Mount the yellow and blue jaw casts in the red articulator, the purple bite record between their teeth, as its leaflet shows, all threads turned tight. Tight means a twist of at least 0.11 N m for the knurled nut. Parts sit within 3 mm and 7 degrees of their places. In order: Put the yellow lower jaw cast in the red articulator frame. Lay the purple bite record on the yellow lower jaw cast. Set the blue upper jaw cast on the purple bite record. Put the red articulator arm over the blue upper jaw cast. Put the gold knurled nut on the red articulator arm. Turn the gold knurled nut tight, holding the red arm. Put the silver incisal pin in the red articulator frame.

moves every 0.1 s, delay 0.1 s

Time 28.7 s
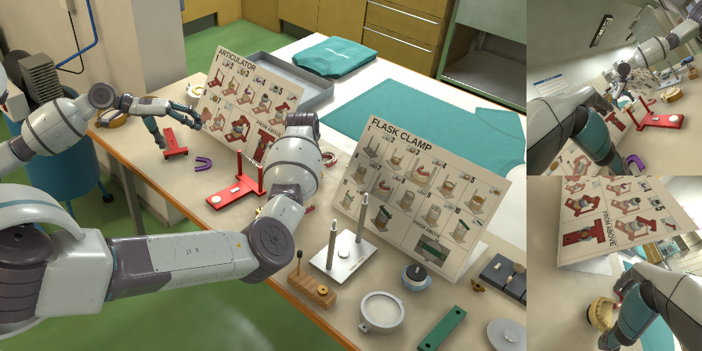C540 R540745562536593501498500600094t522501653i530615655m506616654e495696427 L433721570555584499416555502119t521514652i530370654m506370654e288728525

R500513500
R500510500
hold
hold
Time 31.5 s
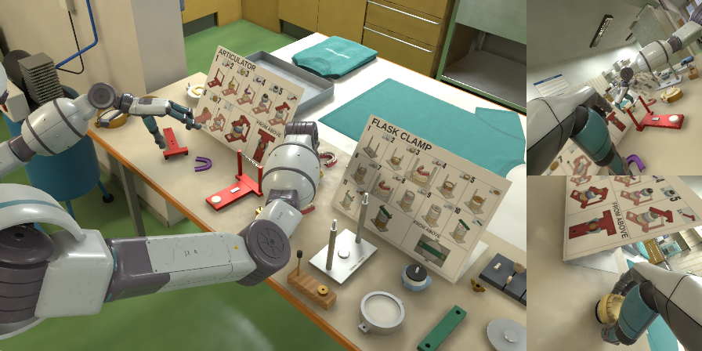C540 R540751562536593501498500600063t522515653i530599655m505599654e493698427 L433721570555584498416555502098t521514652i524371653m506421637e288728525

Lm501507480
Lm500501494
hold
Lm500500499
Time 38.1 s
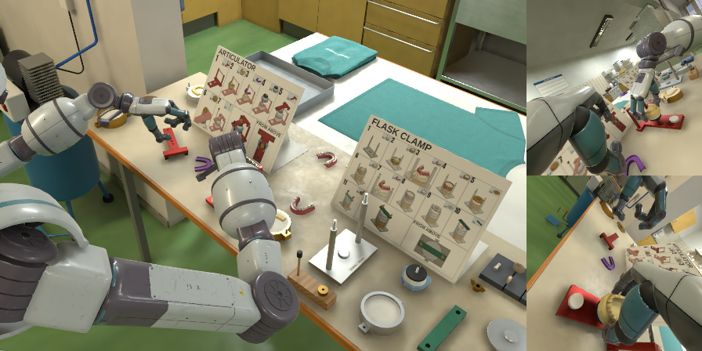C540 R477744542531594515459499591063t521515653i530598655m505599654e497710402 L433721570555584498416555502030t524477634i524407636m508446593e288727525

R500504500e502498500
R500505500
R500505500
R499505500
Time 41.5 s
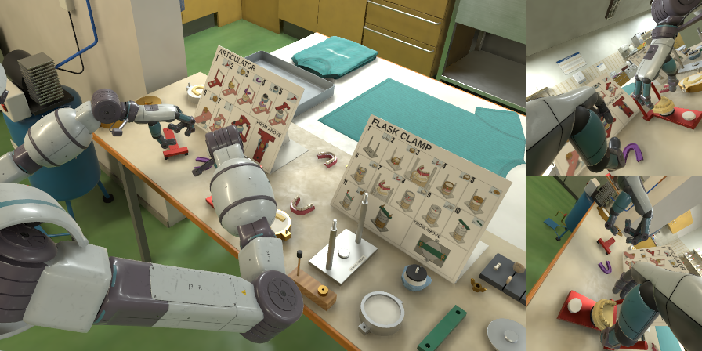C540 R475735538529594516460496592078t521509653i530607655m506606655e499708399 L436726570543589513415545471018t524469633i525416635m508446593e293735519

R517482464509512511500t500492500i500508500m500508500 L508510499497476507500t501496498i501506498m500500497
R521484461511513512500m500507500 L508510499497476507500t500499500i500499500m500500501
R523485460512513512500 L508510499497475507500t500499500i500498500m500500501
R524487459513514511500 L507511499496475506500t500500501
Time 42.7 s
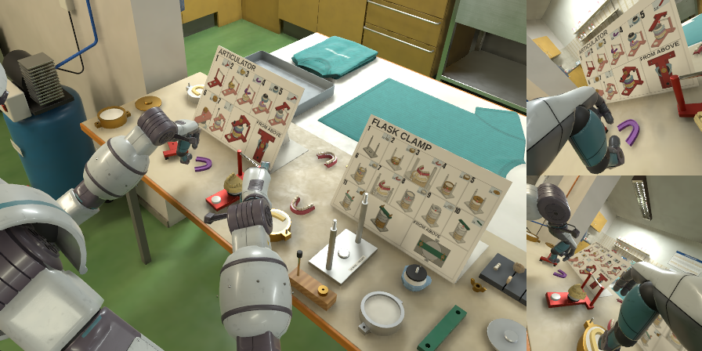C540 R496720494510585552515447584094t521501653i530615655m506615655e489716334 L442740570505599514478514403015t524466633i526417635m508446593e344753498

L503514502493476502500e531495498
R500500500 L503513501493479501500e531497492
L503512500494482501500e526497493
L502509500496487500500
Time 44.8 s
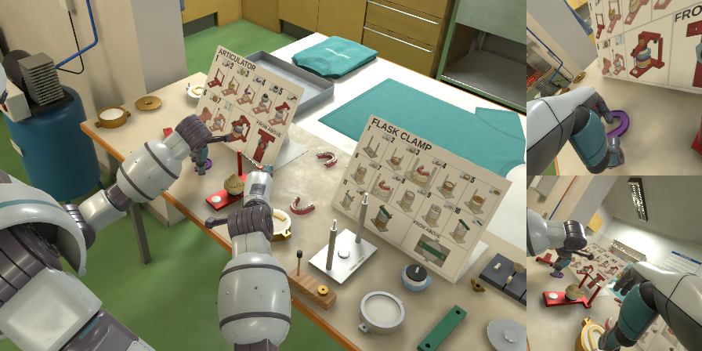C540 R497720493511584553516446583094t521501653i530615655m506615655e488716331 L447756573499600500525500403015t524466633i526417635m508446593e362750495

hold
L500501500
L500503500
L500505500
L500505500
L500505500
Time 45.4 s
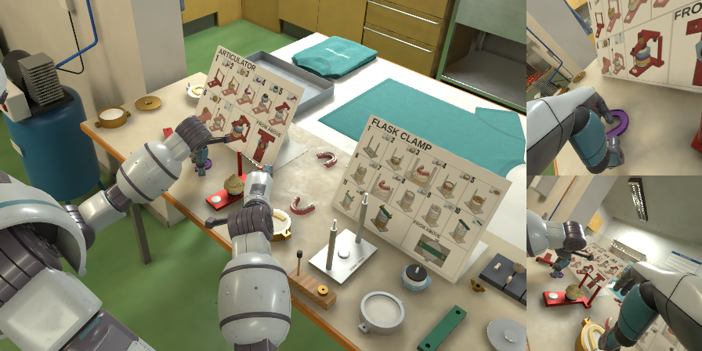C540 R497720493511584553516446583094t521501653i530615655m506615655e488716331 L447757573499600500525500403015t524466633i526417635m508446593e362750495

L500505500
L500500500i500500501
hold
hold
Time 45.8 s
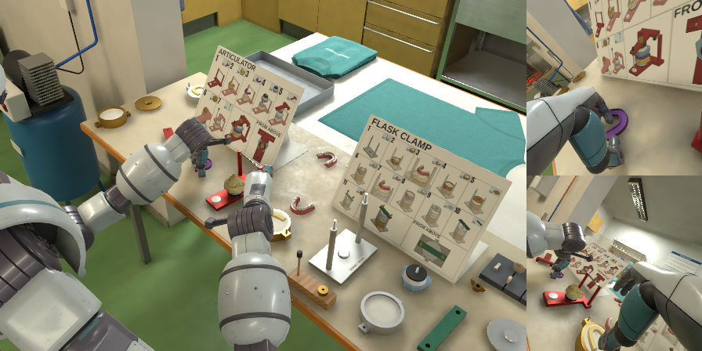C540 R497720492511584553516446583094t521501653i530615655m506615655e488716331 L447758573499600501525501403015t524466633i526417635m508446593e361751494

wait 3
Li500501500
Lt500496500i500504500
Lt500495500i501505500
Li501505500
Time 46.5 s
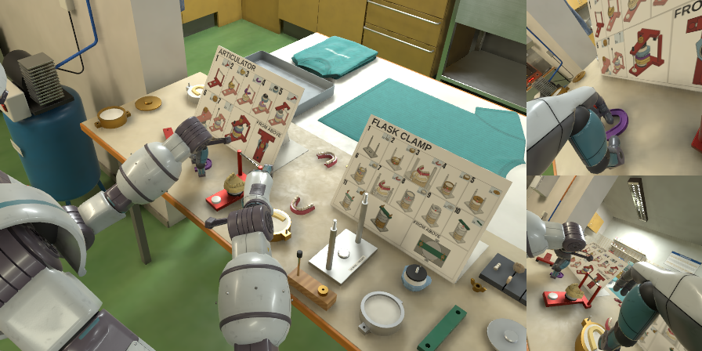C540 R497720493511584553516446583094t521501653i530615655m506615655e488716331 L447758573499600500525500403014t524466633i526418635m508446593e361751494

Li501505500
Lt500504500i500505500
Li500505500
Li501505500
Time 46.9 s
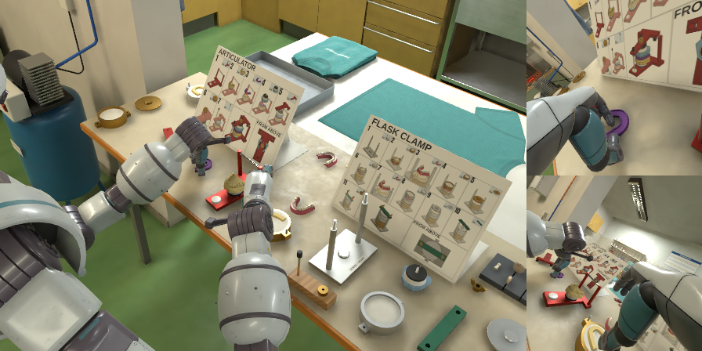C540 R497720493511584553516446583094t521501653i530615655m506615655e488716331 L447758573499600500525501403008t524463633i527424636m509446593e361751494

Lt500499499i500501499
Lt500495499i500502499m500500497
Lt500495499i500502499m500501496
hold
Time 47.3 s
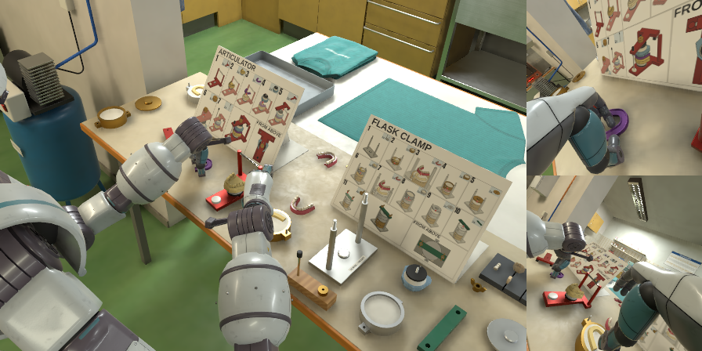C540 R497720493511584553516446583094t521501653i530615655m506615655e488716331 L447758573499600500525500403007t524464633i527428635m509446592e361751494

Lt500497499i500502499m500500496
Li500502499m500500496
Lt500497500i500503499m500500496
Lm500500496
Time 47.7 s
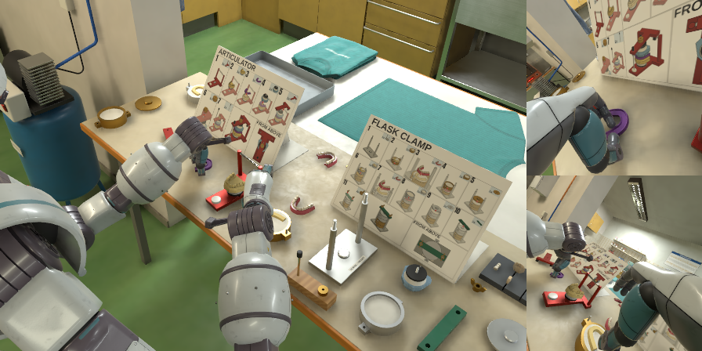C540 R497720493511584553516446583094t521501653i530615655m506615655e488716331 L447758573499600500525500403003t524461632i527429635m509446587e361751494

Lt500497500m500500496
hold
Lt500497499m500499498
hold
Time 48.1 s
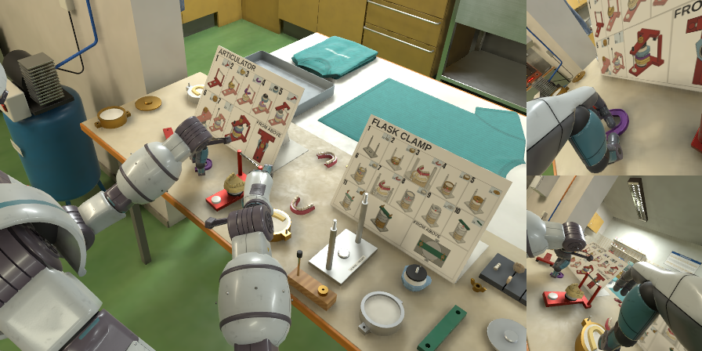C540 R497720493511584553516446583094t521501653i530615655m506615655e488716331 L447758573499600500525500403003t524461633i527429635m509446582e361751494

hold
L500498500
L500494500501501500500
L500488499501503500500
L499484496500506500500t501496499i501504499
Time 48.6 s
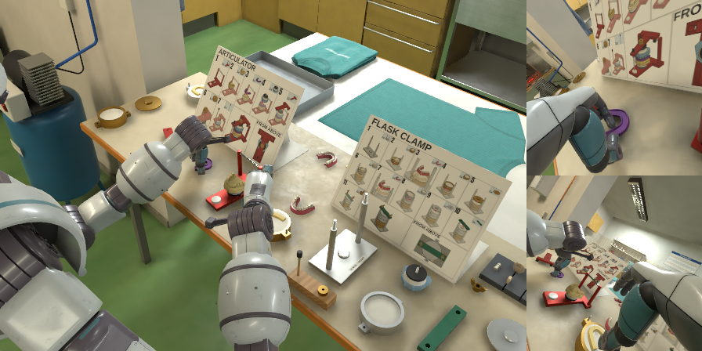C540 R497720493511584553516446583094t521501653i530615655m506615655e488716331 L447756573499600501524501403003t524461633i527429635m509445581e361751495

L498482493500512500500
L497483490500517500500
L497485487499522500500
L498486485499525500500e471500515
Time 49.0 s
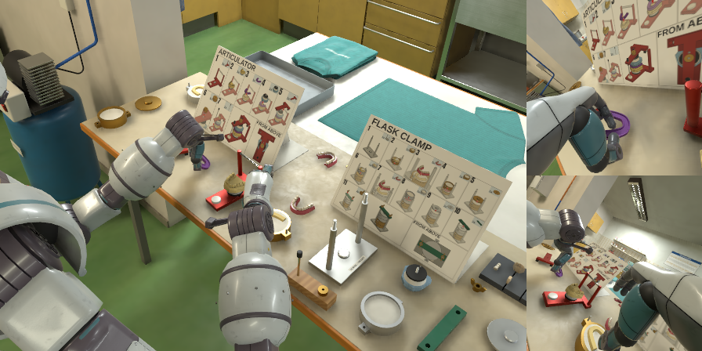C540 R497720493511584553516446583094t521501653i530615655m506615655e488716331 L446749569499600501506501400003t524461633i527429636m509445581e358751496

L499487484499526500500e468498519
L499488485499526500500
L501488484499526499500
L502488484499526499500e475494517
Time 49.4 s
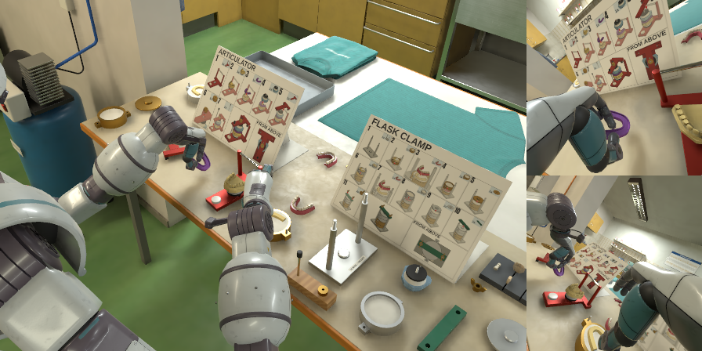C540 R497720493511584553516446583094t521501653i530615655m506615655e488716331 L445744563499600501470501405003t524461633i527429636m509445581e347750502

L504488484499526500500e477491521
L504489485499526500500
L506490485498527499500
L508490485498527499500
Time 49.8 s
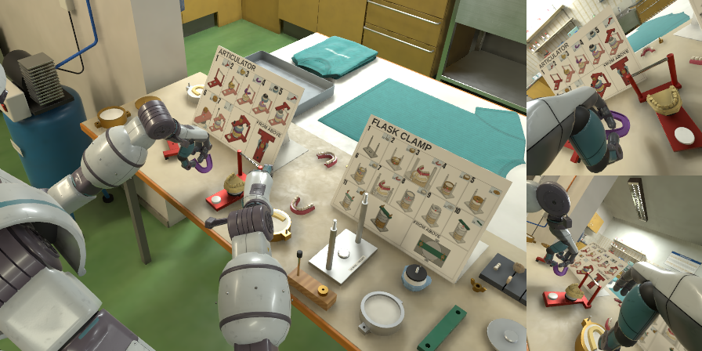C540 R497720493511584553516446583094t521501653i530615655m506615655e488716331 L447739557499600502437501422003t524461633i527429636m509445581e338748509

L510490486498526500500
L511491487499525500500
L512493488499525499500
L514494488499526499500
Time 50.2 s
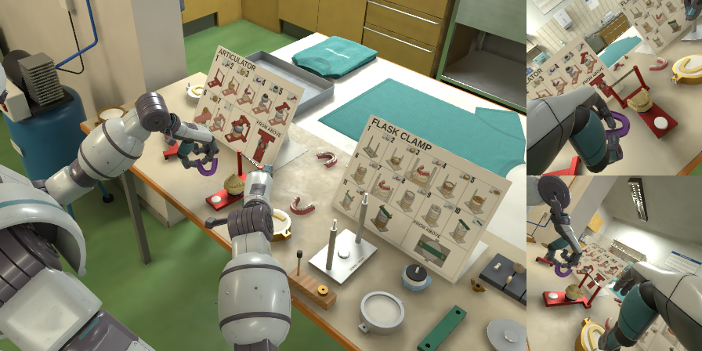C540 R497720493511584553516446583094t521501653i530615655m506615655e488716331 L451735551499600502414500450003t524461633i527429636m509445581e336744515

L516495490498526500500
L518496491498527500500
L519498493499527500500
L519500495499526500500
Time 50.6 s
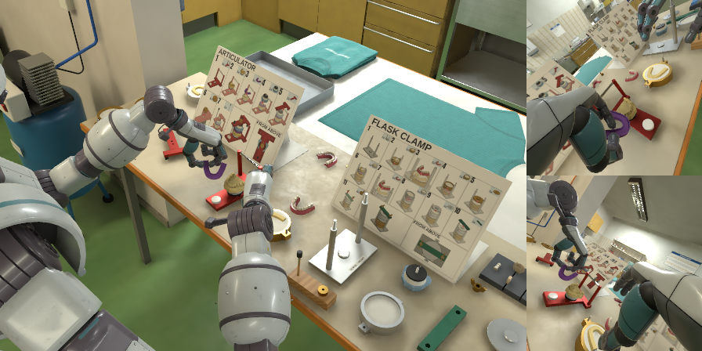C540 R497720493511584553516446583094t521501653i530615655m506615655e488716331 L457734546499600502401500485003t524461633i527429636m509445581e338740522

L519501497499526500500
L519502499499526500500
L520504500499526499500
L520506502499525500500
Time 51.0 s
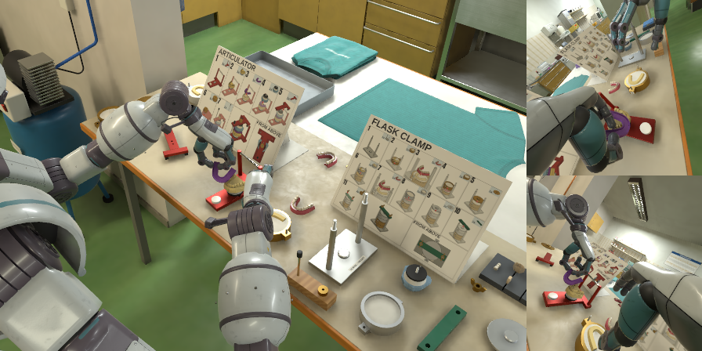C540 R497720493511584553516446583094t521501653i530615655m506615655e488716331 L465734545499600502402499522003t524461633i527429636m509445581e344734528

L519507503499523500500
L518505504499520500500
L514505503499514500500
L509503502500509500500
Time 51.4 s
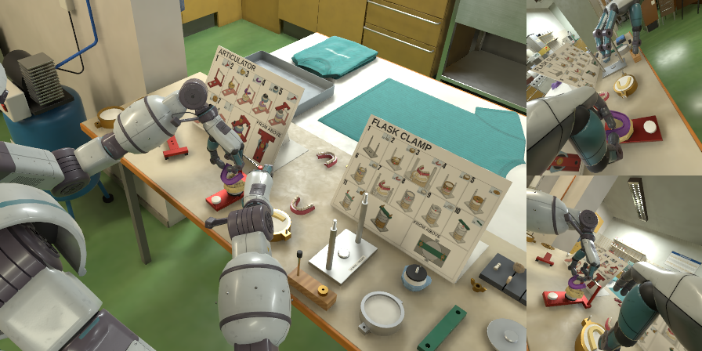C540 R497720493511584553516446583094t521501653i530615655m506615655e488716331 L473737546500600501414499551003t524461633i527429636m509445581e353728532

L503502501500504500500
L501500501
hold
hold
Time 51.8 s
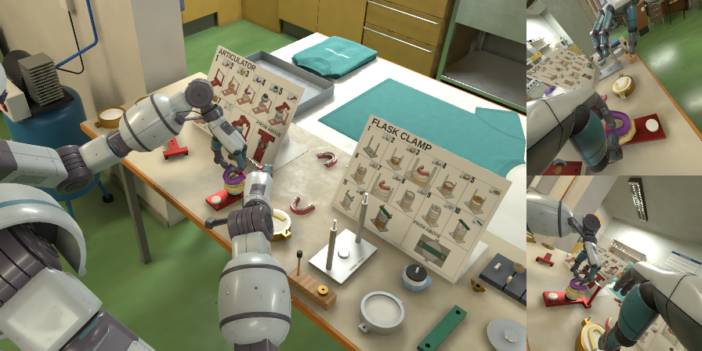C540 R497720493511584553516446583094t521501653i530615655m506615655e488716331 L474737547500600501417499555003t524461633i527429636m509445581e357726533

hold
L500501500498500501500
L501502500495500503500
L501503501492500505500
L502504501490500506500
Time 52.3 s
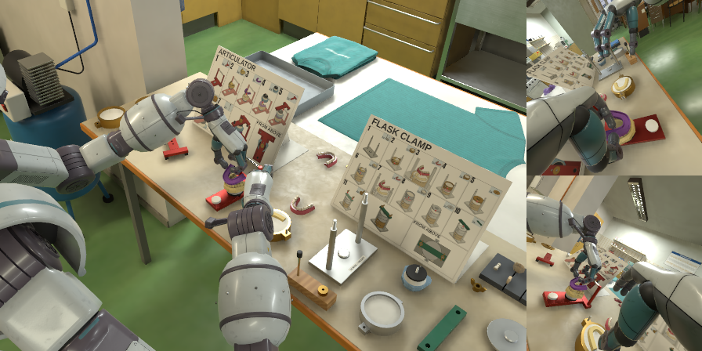C540 R497720493511584553516446583094t521501653i530615655m506615655e488716331 L474738546498600498417499555003t524461633i527429636m509445581e358726533

L502505501489501506500
L502504501489501506500
L501503501491500506500
L501502500494500505500
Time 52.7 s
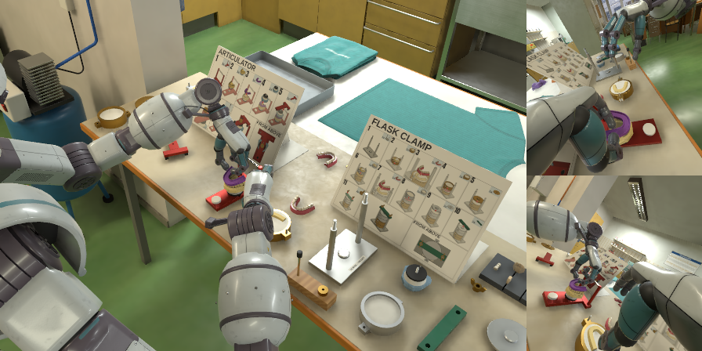C540 R497720493511584553516446583094t521501653i530615655m506615655e488716331 L475739546490598484417501556003t524461633i527429636m509445581e363723533

L501501500497500502500
hold
hold
hold
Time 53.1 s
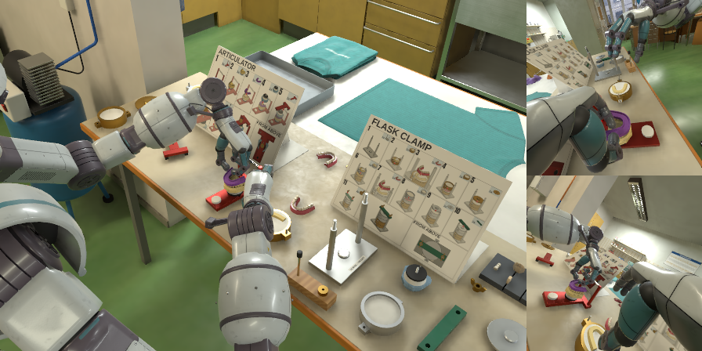C540 R497720493511584553516446583094t521501653i530615655m506615655e488716331 L475740546486596478417501556003t524461633i527429636m509445581e366722533

hold
hold
L500501500499501501500
L500501500499502501500
L501502499499502501500
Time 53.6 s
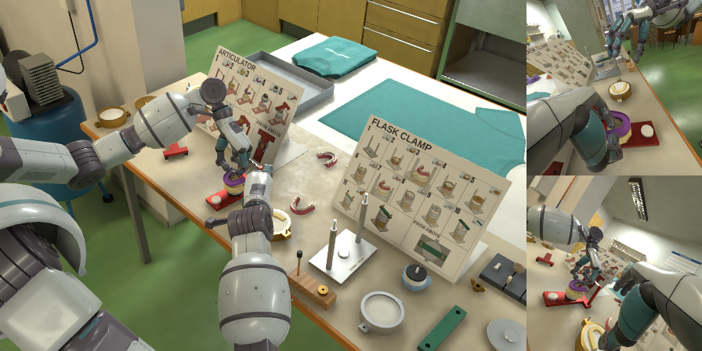C540 R497720493511584553516446583094t521501653i530615655m506615655e488716331 L475740546485596478418500557003t524461633i527429636m509445581e366722533

L500503499499501501500
L500504500
L500504500
L500504500
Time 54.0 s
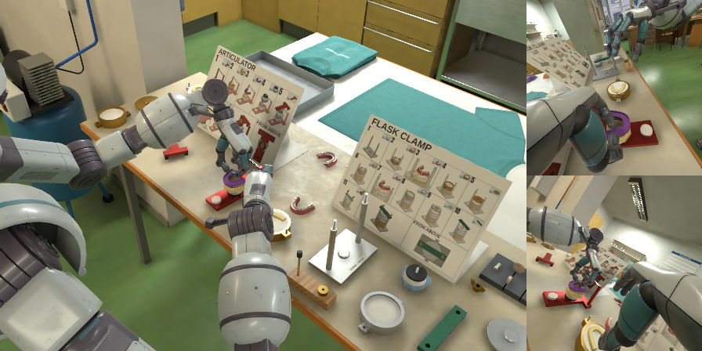C540 R497720493511584553516446583094t521501653i530615655m506615655e488716331 L475741546483596477419500558003t525461633i527429636m509445581e367721533

L500504500
L500504500
L500503500
L500500500
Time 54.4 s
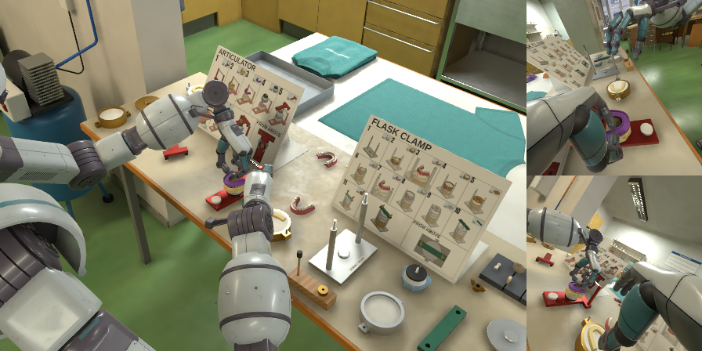C540 R497720493511584553516446583094t521501653i530615655m506615655e488716331 L475743546484596477419500558003t525461633i528429636m509445581e367722533

hold
hold
hold
hold
hold
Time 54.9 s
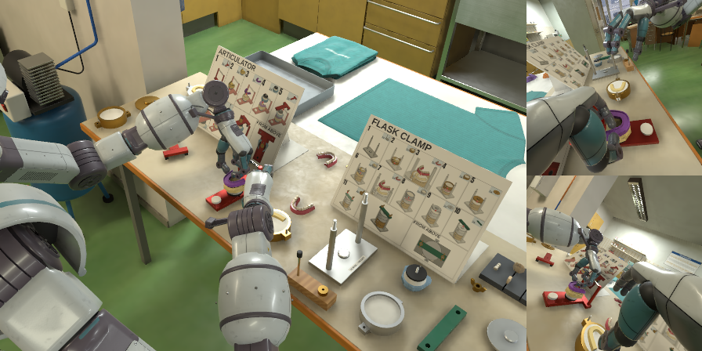C540 R497720493511584553516446583094t521501653i530615655m506615655e488716331 L475743546483596477419500558003t525461633i528429636m509445581e367722533

Lt500497499
Lt500499500i500501499
Lt500501500i500499500
hold
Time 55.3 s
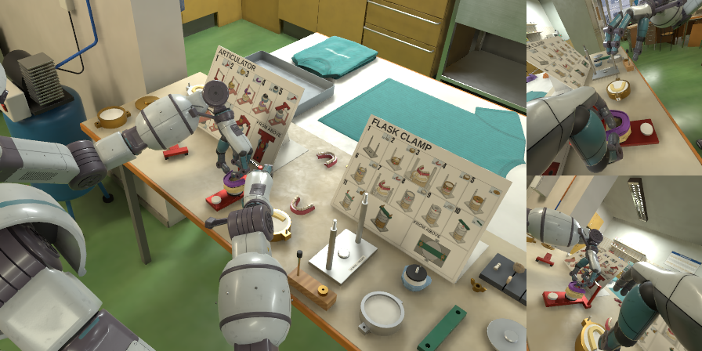C540 R497720493511584553516446583094t521501653i530615655m506615655e488716331 L475743546484596477419500558003t524461634i527429636m509445581e367722533

Lt500501500i500498500
Lt500503500i499494500m500501504
Lt500506500i499491500m500500507
Lt500505500m500500508
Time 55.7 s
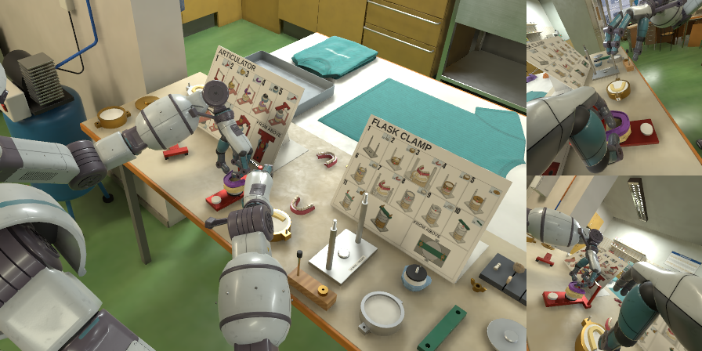C540 R497720493511584553516446583094t521501653i530615655m506615655e488716331 L475742546484596477419500558006t524462633i527427636m509445582e367722533

Lt500502500i499496500m500500507
Lt500498500
Lm500500503
hold
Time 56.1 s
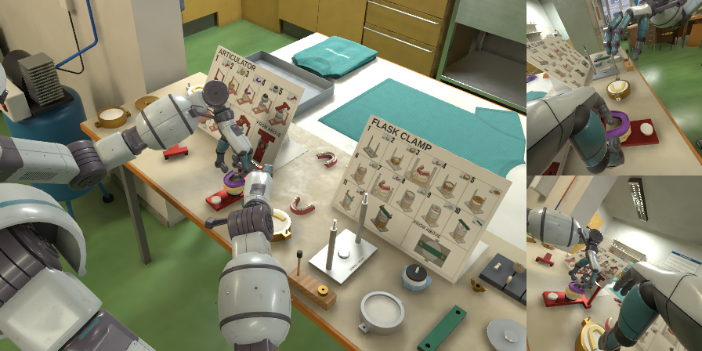C540 R497720493511584553516446583094t521501653i530615655m506615655e488716331 L475742546484596477419500558012t524465633i526419636m509446592e367722533

hold
R502495497499499500500 L500497500
R504489494498498499500 L500493500
R509480489497497498500 L498487501500499499500
R514474484496495498500 L494483503500497497500
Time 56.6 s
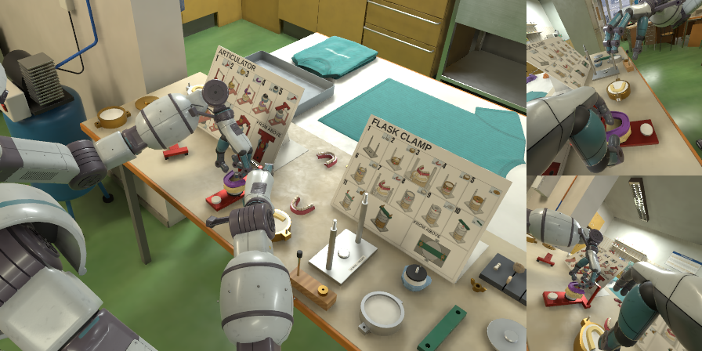C540 R497718492511585552515447583094t521501653i530615655m506615655e490713330 L475741546484596477419500558011t524464633i526419636m509446593e367721533

R521466479494493498500 L487480508499494494500
R526463475493492497500 L480479512499491491500
R532464473493492497500 L472481516499488488500
R536468473493492496500 L467483519499485486500
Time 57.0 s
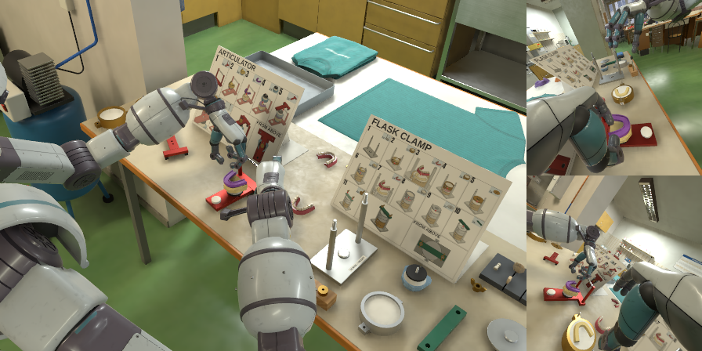C540 R505705483510588547506453588094t521501653i530615655m506615655e499694324 L471734549493597475415507552011t524464633i526419636m509446593e360723534

R540474473493491496500 L463485520500483484500
R543479474493491496500 L462485521501483484500
R547486475493492496500 L462487521502483484500
R550492477493492496500 L462488521502483484500e453524474
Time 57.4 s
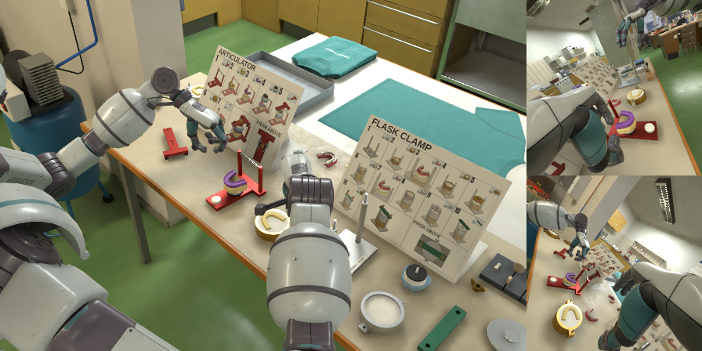C540 R520694472510591539492461592094t521501653i530615655m506615655e502678317 L458727557519595477409526532011t524464633i526419636m509446593e339732530

R552500478493492495500 L463490520503483484500
R553505480493492495500 L464491520504484485500
R552510482493492494500 L468493518504486487500
R551514484493492494500 L472495515504488490500
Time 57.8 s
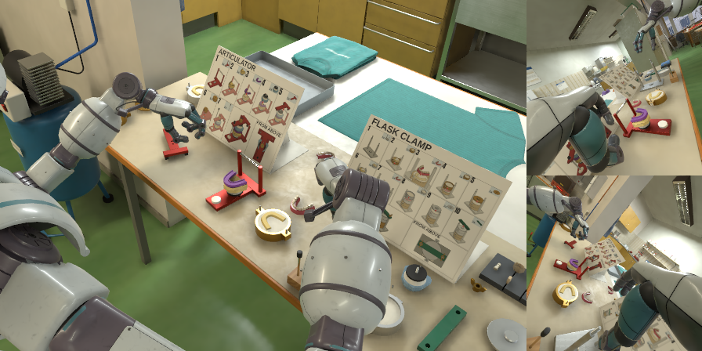C540 R541693462512594533479470593094t521501653i530615655m506615655e504676319 L444721566544589488411545512011t524464633i526419636m509446593e321741519

R550520486494492494500 L480498511503492493500
R549524488494492494500 L487499507502495496500
R548529490494492493500
R546532492494493493500 L499500502
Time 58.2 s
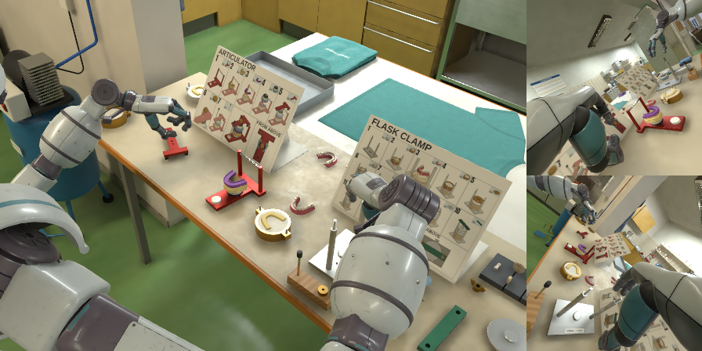C540 R561700456516595527466479592094t521501653i530615655m506615655e507679327 L435720571554584498416554503011t524464633i526419636m509446593e313746511

R545536494494493493500
R543539496494492492500
R541541498495492492500e507507531
R539543499495493492500e506506531
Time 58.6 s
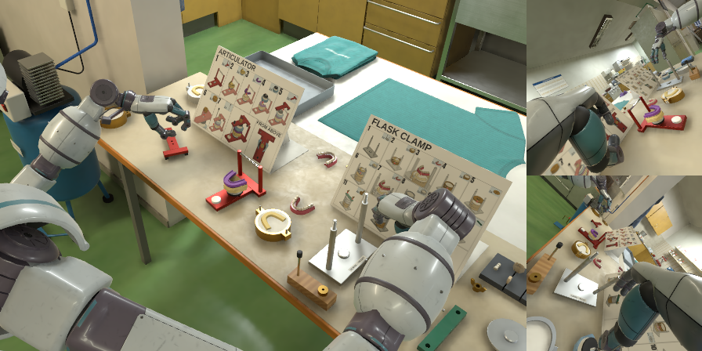C540 R579714453522595523454489588094t521501653i530615655m506615655e509683338 L435720571554584499416554502011t524464633i526419636m509446593e313746511

R534540500496494493500e505506529
R527535501497495495500
R518526501497497496500
R511517501
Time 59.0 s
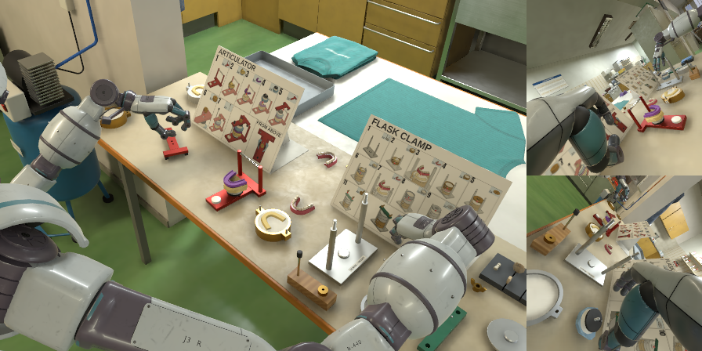C540 R593729452527594521446497584094t521501653i530615655m506615655e512686350 L435720571554584498416554502011t524464633i526419636m509446593e313746511

R505508501499500498500
hold
R500501500
hold
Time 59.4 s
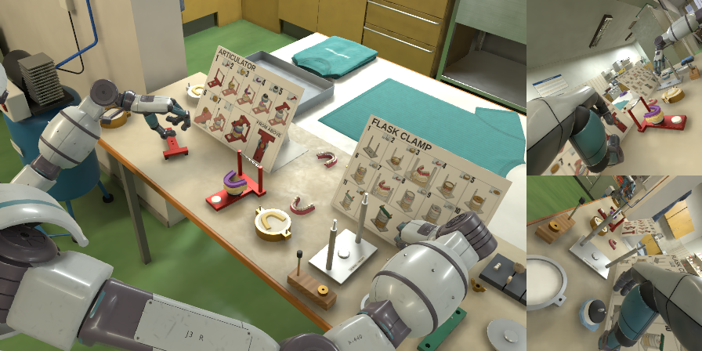C540 R596733452529593520445500583094t521501653i530615655m506615655e512687354 L435720571554584498416554503011t524464633i526419636m509446593e313746511

hold
hold
R500503500
R500506500
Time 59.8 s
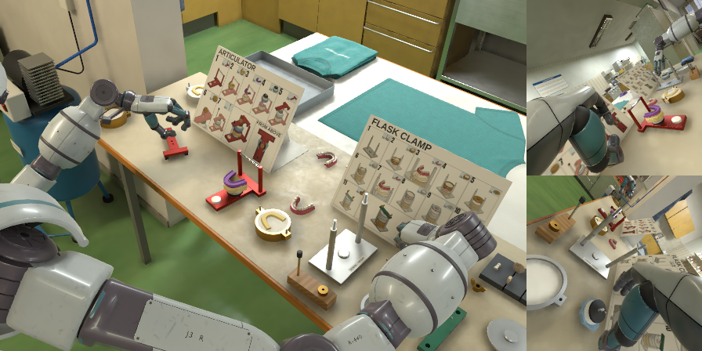C540 R596734452530593520445500583094t521501653i530615655m506615655e512687354 L435720571554584498416554502011t524464633i526419636m509446593e313746511

R499511501
R499515502501499500500
R498520503
R498523502
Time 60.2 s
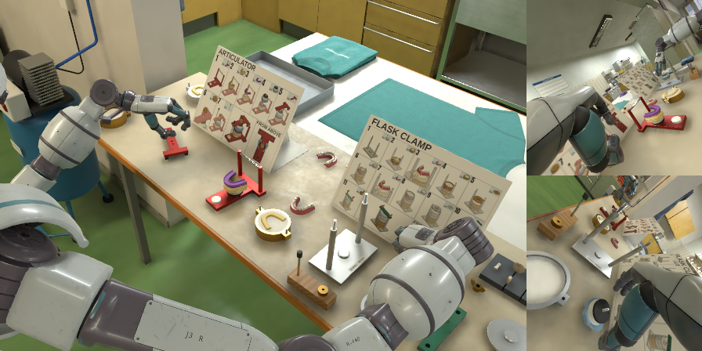C540 R596739453529593521444499583094t521501653i530615655m506615655e511688354 L435720571554584498416554502011t524464633i526419636m509446593e313746511

R498524501
R499522500
R500518501
R500514501
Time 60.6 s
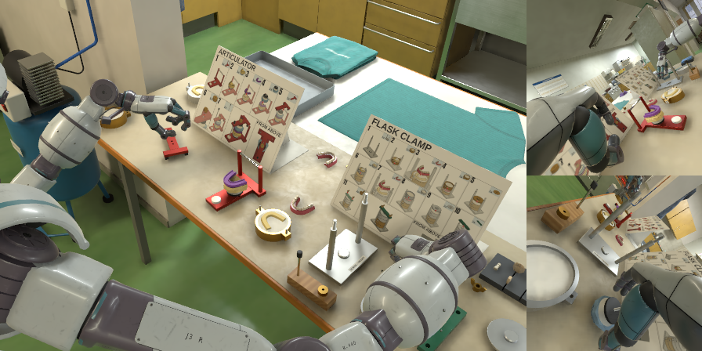C540 R596748453529593521444499583094t521501653i530615655m506615655e510692356 L435720571554584498416554502011t524464633i526419636m509446593e313746511

R500510501
R500507499
hold
hold
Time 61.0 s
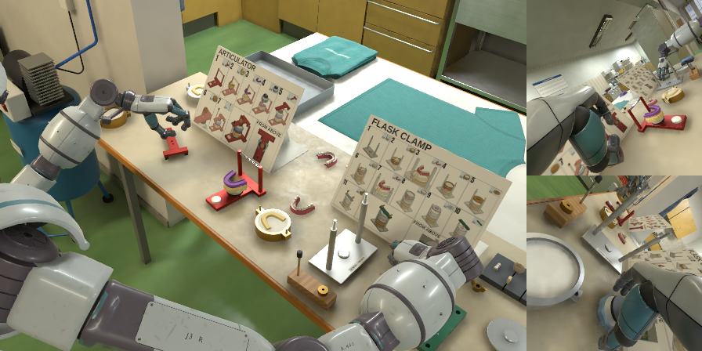C540 R596752453529593521444499583094t521501653i530615655m506615655e509694357 L435720572554584498416554502011t524464633i526419636m509446593e313746511

Rt500503500m500498500
Rt500506500i500496500m500495500
Rt500509500i500493500m500492500
Rt500511500i500490500m500490500
Rt500512500i500489500m500489500
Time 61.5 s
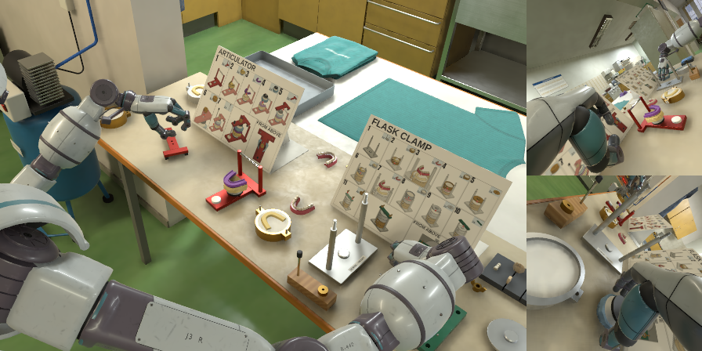C540 R596752453530593521444499583084t521506653i530611655m506611655e509694357 L435720571554584498416554502011t524464633i526419636m509446593e313746511

Rt500511500i500489500m500489500
Rt500498500i500489500m500489500
Rt500498500i500499500m500499500
Rt500507499i500499499m500500499
